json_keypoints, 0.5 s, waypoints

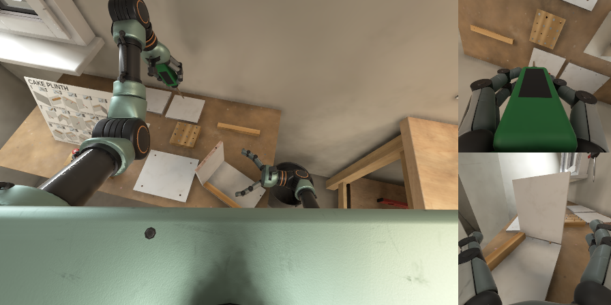R 367 -41 111, 16 99 0, 99 -16 0, 126, tips 0 -90 136, 12 89 137, -12 89 137. L 649 218 316, 9 -14 -99, -3 99 -15, 35, tips 0 26 145, 12 -27 146, -12 -26 146. Base. Camera 116 0 830, 42 0 -91, 1 -100 0
{"right": {"points": [348.3, -159.0, 111.1, 294.9, -29.1, 111.2, 439.2, -52.0, 111.4], "thumb": [0.0, -90.4, 135.6], "index": [11.5, 89.2, 137.0], "middle": [-11.5, 88.9, 137.0]}, "left": {"points": [637.5, 234.7, 434.7, 648.1, 244.7, 312.5, 649.6, 190.4, 320.5], "thumb": [0.0, 25.6, 144.6], "index": [11.5, -26.6, 145.7], "middle": [-11.5, -26.1, 146.1]}, "base": [0.0, 0.0, 0.000]}

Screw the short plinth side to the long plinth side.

{"right": {"points": [348.1, -159.1, 111.0, 294.7, -29.2, 111.3, 439.0, -52.0, 111.5], "thumb": [0.0, -90.4, 135.7], "index": [11.5, 89.1, 137.1], "middle": [-11.5, 89.4, 136.4]}, "left": {"points": [623.4, 177.6, 344.5, 627.2, 193.5, 223.9, 620.4, 153.8, 225.2], "thumb": [0.0, -17.0, 119.8], "index": [11.5, 4.5, 133.6], "middle": [-11.5, 9.7, 130.1]}}
